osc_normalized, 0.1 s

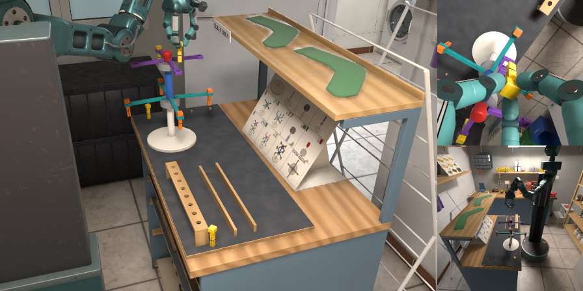R 459 -426 420, 1 2 -100, -8 100 1, 16, tips 0 -15 152, 14 8 152, -16 9 152. Base. Camera -832 -144 834, 82 -26 -51, -30 -95 1

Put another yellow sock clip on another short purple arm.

[0.021, 0.007, -0.051, 0.010, -0.009, 0.000, 0.98, 0.000, 0.000, 0.000, 0.000, 0.000, 0.000, 0.000, 0.000, 0.000, 0.000, 0.000, 0.000]
